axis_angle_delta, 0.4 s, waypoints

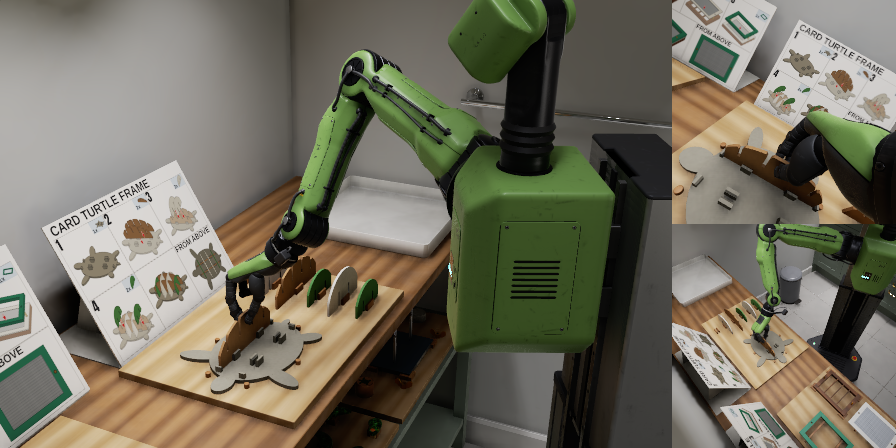R 465 -388 90, 9 12 -99, 92 -38 4, 1, tips 15 37 125, 23 53 125, 6 53 125, -10 43 56. Base. Camera 272 973 872, 1 -92 -40, -100 -1 0

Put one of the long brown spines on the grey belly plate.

position: -0.1 0.0 0.0; rotation: 0.35 -0.85 0.39 0.1; gripper: 0.8; thumb: 0.0 -0.5 0.0; index: 0.0 0.4 0.0; middle: 0.0 0.4 0.0; ring: 0.0 0.0 0.0
base: 0.0 0.0 0.0
